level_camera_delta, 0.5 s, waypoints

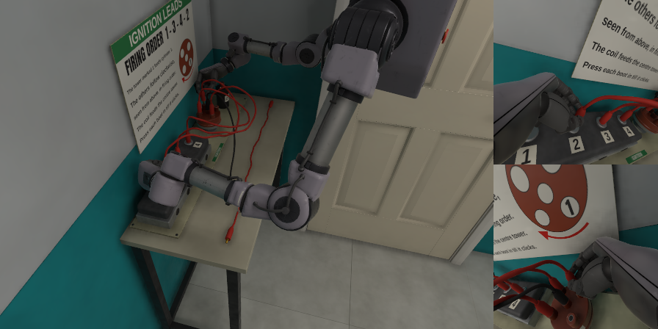R -165 694 1165, -21 56 -80, -97 1 26, 9, tips 14 34 124, 21 59 126, 5 57 125, -12 43 55, -28 41 51. L -251 712 764, 22 56 80, 97 0 -26, 9, tips 13 -33 124, 21 -59 126, 5 -57 125, -12 -43 56, -28 -41 51. Base. Camera 1647, 0 68 74, 100 -1 0

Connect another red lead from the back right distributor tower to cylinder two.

R502508500499500503491t505530486i498482493m500486492r500500500l500500500 L500510500500500500491t505478492i499514495m500510495r500500500l500500500 B500500500
